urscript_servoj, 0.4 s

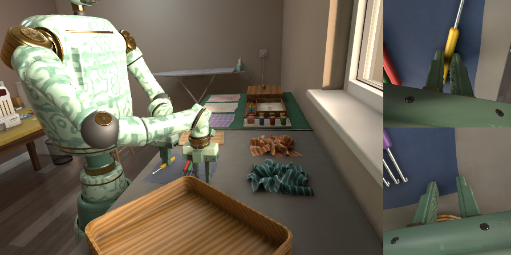R joints 53 17 -70 78 82 -104 -2, 473 -90 23, 1 -1 -100, 100 -1 1, 26. L joints 30 13 -67 105 74 -128 11, 301 18 17, 0 0 -100, -96 26 0, 10. Torso joints 369. Base. Camera 670 -792 454, -28 90 -33, 96 27 -8
servoj([0.9308, 0.3045, -1.2213, 1.3593, 1.4342, -1.8132, -0.0419]) # right
rq_move(195) # right
servoj([0.5249, 0.2237, -1.1704, 1.8331, 1.2841, -2.2262, 0.1945]) # left
rq_move(232) # left
set_torso([0.369])
set_base([0.000, 0.000, 0.0000])

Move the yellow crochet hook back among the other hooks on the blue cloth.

servoj([0.5769, 0.2156, -1.1466, 1.8660, 1.4069, -2.3328, 0.2933]) # left
rq_move(237) # left
set_base([0.000, 0.000, -0.0002])
